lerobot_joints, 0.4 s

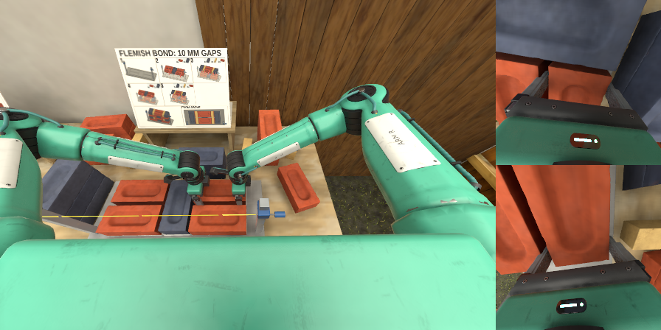R joints 84 9 -120 104 -105 62 10, 429 30 80, 0 1 -100, 100 0 0, 106. L joints 85 42 -124 119 66 -60 -5, 431 189 80, 0 0 -100, 100 0 0, 105. Torso joints 657. Base. Head -1 56. Camera 127 0 735, 56 -1 -83, -1 -100 0
{"right_j1.pos": 84.3, "right_j2.pos": 8.9, "right_j3.pos": -119.8, "right_j4.pos": 104.2, "right_j5.pos": -104.6, "right_j6.pos": 61.5, "right_j7.pos": 10.4, "right_grip.pos": 96, "left_j1.pos": 85.1, "left_j2.pos": 41.7, "left_j3.pos": -123.5, "left_j4.pos": 118.9, "left_j5.pos": 66.2, "left_j6.pos": -60.4, "left_j7.pos": -5.4, "left_grip.pos": 96, "t1.pos": 656.7, "forward.pos": 0.0, "left.pos": 0.0, "turn_left.pos": 0.0, "pan.pos": -0.8, "tilt.pos": 55.9}

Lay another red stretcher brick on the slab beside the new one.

{"right_j1.pos": 84.4, "right_j2.pos": 9.2, "right_j3.pos": -119.9, "right_j4.pos": 104.4, "right_j5.pos": -104.6, "right_j6.pos": 61.5, "right_j7.pos": 10.4, "right_grip.pos": 96, "left_j1.pos": 85.1, "left_j2.pos": 41.3, "left_j3.pos": -123.4, "left_j4.pos": 118.7, "left_j5.pos": 66.4, "left_j6.pos": -60.5, "left_j7.pos": -5.3, "left_grip.pos": 96, "t1.pos": 656.7, "forward.pos": 0.0, "left.pos": 0.0, "turn_left.pos": 0.0, "pan.pos": -0.8, "tilt.pos": 55.9}
